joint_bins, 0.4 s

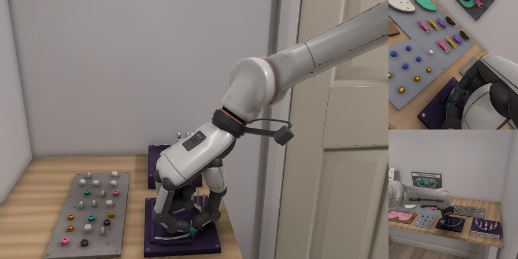R joints 33 -4 123 26 38 -68, 524 -197 21, 0 0 -100, 100 -2 0, 0, tips 24 51 155, 26 78 157, 9 62 95, -14 59 84, -31 58 76. Torso joints 329. Base. Camera 737 351 440, -35 -87 -36, -93 37 1

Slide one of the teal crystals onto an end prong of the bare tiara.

128 129 129 130 126 127 0 127 125 129 128 131 129 128 128 128 128 128 128 128 128 128 128 128 128 128
